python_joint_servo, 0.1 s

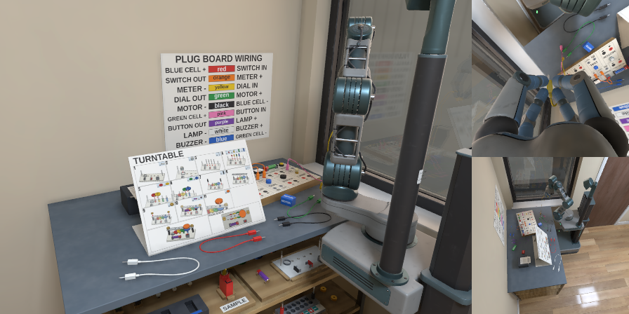R joints -21 70 -28 88 -3 110 -58, 333 -81 390, 10 -15 -98, 98 21 7, 16, tips 0 -18 157, 18 0 158, 0 18 157, -18 0 157. Torso joints 563. Base. Camera -468 866 610, 81 -49 -33, -51 -86 2
arm.servo_j([-0.362, 1.230, -0.496, 1.538, -0.057, 1.917, -1.018])
arm.gripper.move(0.016)
arm.move_thumb(0.000, -0.018, 0.157)
arm.move_index(0.018, 0.000, 0.158)
arm.move_middle(0.000, 0.018, 0.157)
arm.move_ring(-0.018, 0.000, 0.157)
torso.move(0.563)
base.move(0.000, 0.000, 0.000)

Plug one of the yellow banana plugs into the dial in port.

arm.servo_j([-0.300, 1.158, -0.483, 1.421, 0.130, 1.915, -1.132])
arm.gripper.move(0.001)
arm.move_thumb(0.000, -0.018, 0.158)
arm.move_middle(0.000, 0.000, 0.148)
arm.move_ring(-0.002, 0.000, 0.149)
